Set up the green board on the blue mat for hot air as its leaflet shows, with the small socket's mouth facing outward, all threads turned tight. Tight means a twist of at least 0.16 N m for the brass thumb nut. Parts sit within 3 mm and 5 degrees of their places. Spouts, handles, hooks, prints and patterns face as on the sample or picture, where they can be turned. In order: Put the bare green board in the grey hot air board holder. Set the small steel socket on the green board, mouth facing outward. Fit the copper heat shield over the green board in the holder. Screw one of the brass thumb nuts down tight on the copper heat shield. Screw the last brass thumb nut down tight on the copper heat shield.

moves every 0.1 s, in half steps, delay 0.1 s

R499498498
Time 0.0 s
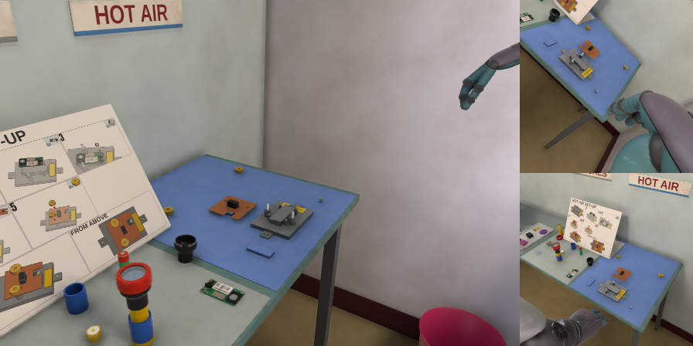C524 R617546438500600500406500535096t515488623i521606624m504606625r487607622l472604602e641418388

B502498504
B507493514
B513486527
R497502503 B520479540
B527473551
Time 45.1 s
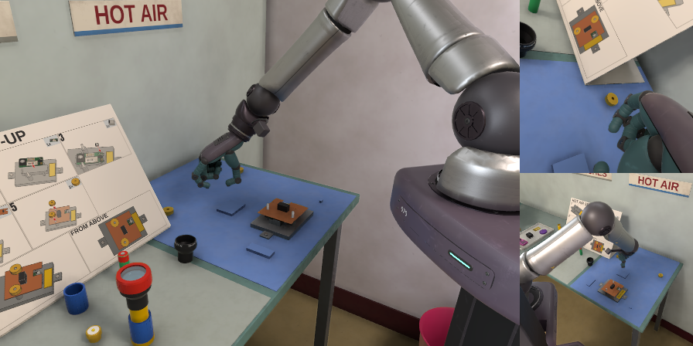C524 R474605462501600499401501483022t517521606i517573608m506543574r490540566l479539559e556489445

R360550478503582501500
R385554474503568501500
R419544478503548501500
R451528486503530501500
R479514492
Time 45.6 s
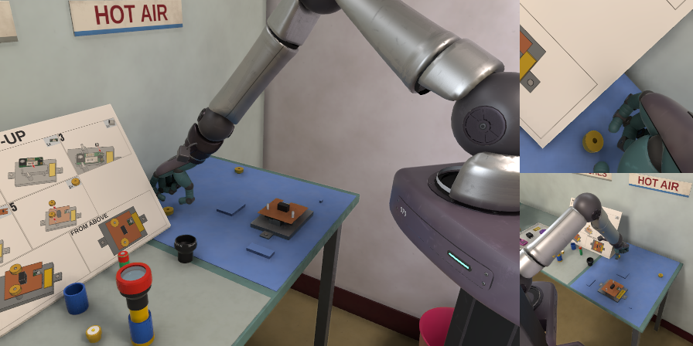C524 R449615458501600499405501532022t517521606i517573608m506543574r490540566l479539559e528493433

R492504496503506501500
hold
hold
hold
hold
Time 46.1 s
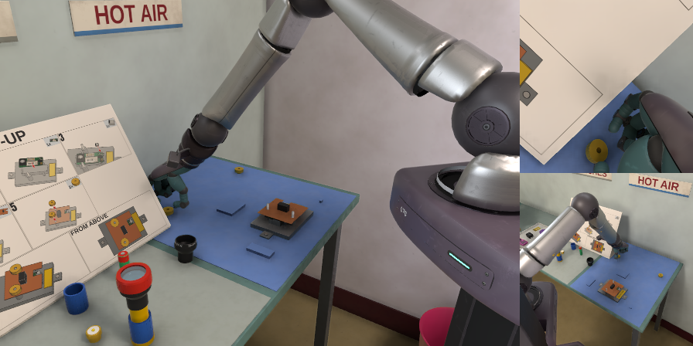C524 R447616458500600500407500537022t517521606i517573608m506543574r490540566l479539559e524495430

R504502499
R504506499
R504508499
R502510499
R502510499
R502510499
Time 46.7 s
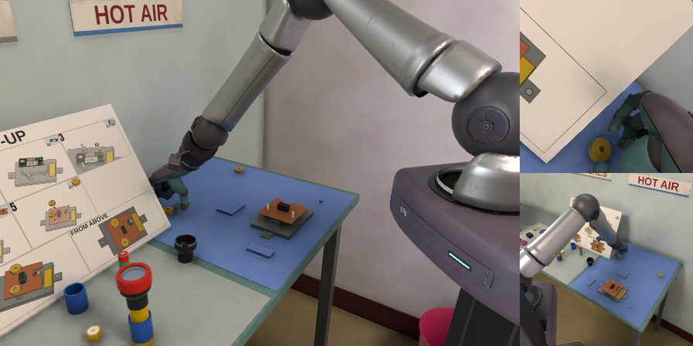C524 R447617457500600500407500536022t517521606i517573608m506543574r490540566l479539559e524496431

R502510499
R502512499
R501512497
R501512497
R501508497
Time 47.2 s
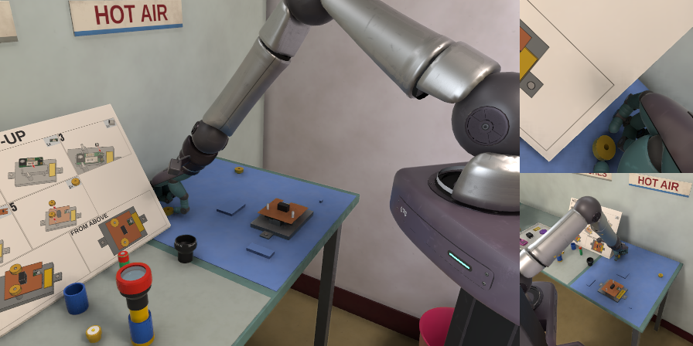C524 R447620458500600500407500536022t517521606i517573608m506543574r490540566l479539559e524498432

hold
hold
hold
Rt500505500i500495500
hold
Ri500495500
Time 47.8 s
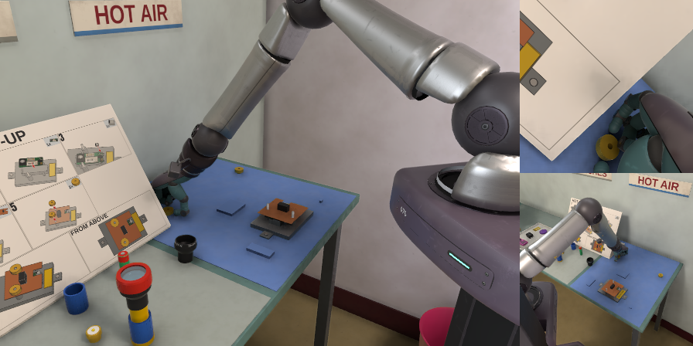C524 R447621457500600500407500536020t517522606i517571608m506543574r490540566l479539559e524499433

Ri501495500
Rt501501500i501495500
Rt501502500i501495500
Rt500503500i500495500
Rt500500499i500499499
